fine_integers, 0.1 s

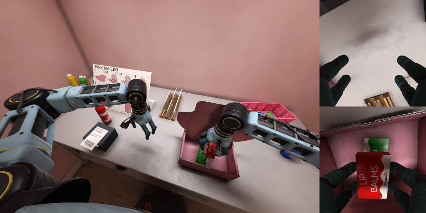R 405 -135 93, 0 -1 -100, 17 99 -1, 46, tips 19 -30 131, 19 32 131, -19 31 131, -19 -31 131. L 382 184 134, 0 1 -100, 42 91 1, 75, tips 19 46 131, 19 -46 131, -19 -46 131, -19 46 131. Base. Head 17 45. Camera 132 25 572, 68 21 -71, 29 -96 0
40459,-13549,9329,-2612,-31272,217,4589,1863,-3038,13074,1857,3171,13118,-1857,3090,13092,-1857,-3136,13116,38245,18418,13415,-6709,-30670,-122,7519,1859,4573,13094,1857,-4567,13132,-1857,-4595,13119,-1857,4594,13128,0,0,0,2985,7816

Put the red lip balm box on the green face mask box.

40470,-12759,4699,-2670,-31326,91,3132,1863,-2645,13007,1857,2514,13025,-1857,2436,12993,-1857,-2518,13028,38234,18389,13427,-6712,-30668,-130,7546,1859,4564,13097,1857,-4602,13129,-1857,-4700,13118,-1857,4711,13117,-6,-11,2,2960,7816
